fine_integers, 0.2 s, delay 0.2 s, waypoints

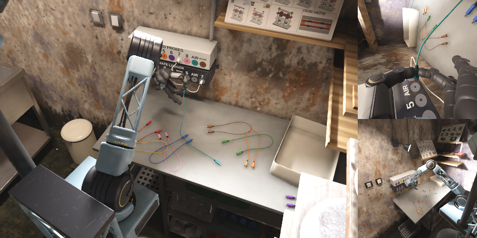R 780 121 246, 31 -86 -40, -6 41 -91, 4, tips 0 -16 157, 30 94 177, 0 11 160, -30 94 177. Base. Camera -249 -486 1239, 59 37 -72, 52 -85 -2
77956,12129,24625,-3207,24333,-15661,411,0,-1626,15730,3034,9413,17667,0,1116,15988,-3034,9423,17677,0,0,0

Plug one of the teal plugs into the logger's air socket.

80020,12174,24787,-3326,24277,-15554,0,0,-52,14829,3034,9289,17695,0,-1421,14341,-3034,9308,17699,16,0,2
